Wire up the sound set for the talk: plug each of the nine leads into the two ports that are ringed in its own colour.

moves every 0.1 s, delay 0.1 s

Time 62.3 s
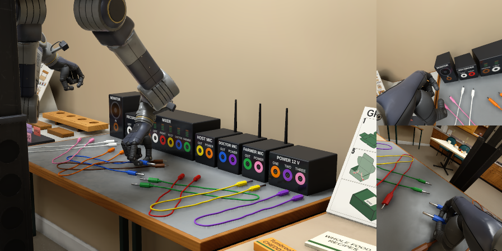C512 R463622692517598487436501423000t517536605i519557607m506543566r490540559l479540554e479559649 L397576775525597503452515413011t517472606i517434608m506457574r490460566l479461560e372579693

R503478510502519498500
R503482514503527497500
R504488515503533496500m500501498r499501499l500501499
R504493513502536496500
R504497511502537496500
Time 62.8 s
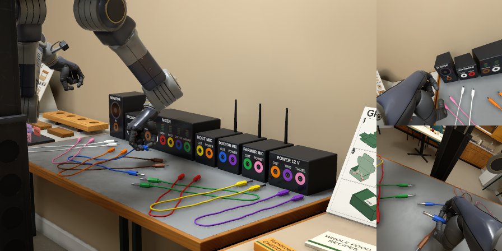C512 R465614699515597482407508465000t517536605i519557607m506544563r490541557l478542552e481559646 L397576775525597503452515413011t517472606i517434608m506457574r490460566l479461560e372579693

R504498509501538497500m500501500r500501499l500500499e503508483
R505499507500538497500
R504500506500538497500
R504500506500537498500
R504499506500537498500
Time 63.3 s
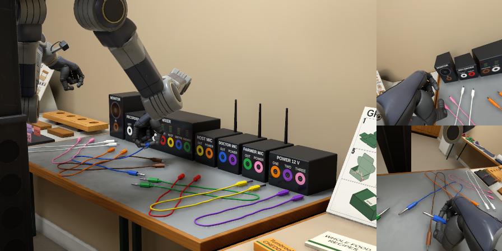C512 R467614703505597475407513534000t517536605i519557607m506545563r490542556l478542551e480565636 L397576775525597503452515413011t517472606i517434608m506457574r490460566l479461560e372579692

R504499506499538498500
R504500506499538498500
R503500506498538498500
R503499506498538498500
R503499506498537498500
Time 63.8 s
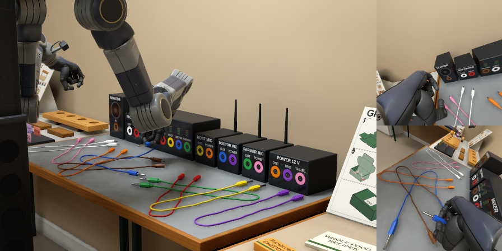C512 R469614707489596474453518586000t517536605i519557607m506545563r490542556l478542551e472572626 L397576775525597503452515413011t517472606i517434608m506457574r490460566l479461560e372579693

R504500505498538499500
R503500504498538500500
R502500504498538500500
R502500504498538500500
R502500503499538500500
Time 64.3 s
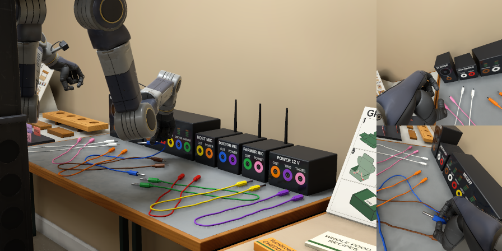C512 R470614711474595483521522595000t517536605i519557607m506545563r490542556l478542551e462576620 L397576775525597503452515413011t517472606i517434608m506457574r490460566l479461560e372579693

R502500503499538500500
R502501503498538500500
R502500504499538501500
R501500503499538501500
R501501503499538501500
